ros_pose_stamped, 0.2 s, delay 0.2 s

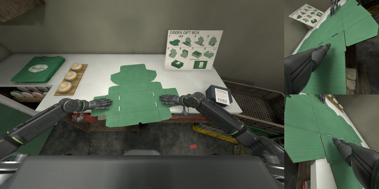R 438 -194 806, 3 2 -100, 63 78 3, 27, tips 47 87 63, 23 121 80, 3 132 82, -14 122 82, -33 101 74. L 404 279 805, 2 -3 -100, -60 80 -3, 27, tips 47 -87 63, 22 -121 80, 5 -132 81, -15 -123 80, -33 -103 71. Base. Head 0 55. Camera 122 -1 1398, 57 0 -82, 0 -100 0
right_pose: {position: {x: 0.4381, y: -0.1937, z: 0.8057}, orientation: {x: 0.335, y: 0.942, z: 0.012, w: 0.012}}
right_gripper: {position: 0.0266}
right_thumb: {thumb_x: 0.0471, thumb_y: 0.0871, thumb_z: 0.0626}
right_index: {index_x: 0.0229, index_y: 0.1211, index_z: 0.0802}
right_middle: {middle_x: 0.0030, middle_y: 0.1315, middle_z: 0.0820}
right_ring: {ring_x: -0.0137, ring_y: 0.1217, ring_z: 0.0816}
right_little: {little_x: -0.0333, little_y: 0.1012, little_z: 0.0742}
left_pose: {position: {x: 0.4035, y: 0.2794, z: 0.8047}, orientation: {x: -0.318, y: 0.948, z: -0.015, w: 0.006}}
left_gripper: {position: 0.0270}
left_thumb: {thumb_x: 0.0465, thumb_y: -0.0873, thumb_z: 0.0626}
left_index: {index_x: 0.0221, index_y: -0.1213, index_z: 0.0800}
left_middle: {middle_x: 0.0053, middle_y: -0.1324, middle_z: 0.0811}
left_ring: {ring_x: -0.0150, ring_y: -0.1226, ring_z: 0.0801}
left_little: {little_x: -0.0334, little_y: -0.1030, little_z: 0.0713}
base: {forward: 0.0000, left: 0.0000, turn_left: 0.000}
head: {pan: 0.000, tilt: 0.960}

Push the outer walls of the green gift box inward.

right_pose: {position: {x: 0.3675, y: -0.1703, z: 0.8013}, orientation: {x: 0.331, y: 0.944, z: -0.001, w: 0.000}}
right_gripper: {position: 0.0119}
right_thumb: {thumb_x: 0.0473, thumb_y: 0.0874, thumb_z: 0.0627}
right_index: {index_x: 0.0229, index_y: 0.1190, index_z: 0.0832}
right_middle: {middle_x: 0.0082, middle_y: 0.1191, middle_z: 0.0945}
right_ring: {ring_x: -0.0139, ring_y: 0.1190, ring_z: 0.0844}
right_little: {little_x: -0.0338, little_y: 0.1029, little_z: 0.0717}
left_pose: {position: {x: 0.3795, y: 0.3147, z: 0.8006}, orientation: {x: -0.320, y: 0.947, z: -0.001, w: -0.003}}
left_gripper: {position: 0.0118}
left_thumb: {thumb_x: 0.0466, thumb_y: -0.0878, thumb_z: 0.0628}
left_index: {index_x: 0.0221, index_y: -0.1193, index_z: 0.0831}
left_middle: {middle_x: 0.0022, middle_y: -0.1178, middle_z: 0.0957}
left_ring: {ring_x: -0.0151, ring_y: -0.1188, ring_z: 0.0853}
left_little: {little_x: -0.0334, little_y: -0.1031, little_z: 0.0712}
base: {forward: 0.0001, left: 0.0000, turn_left: 0.000}
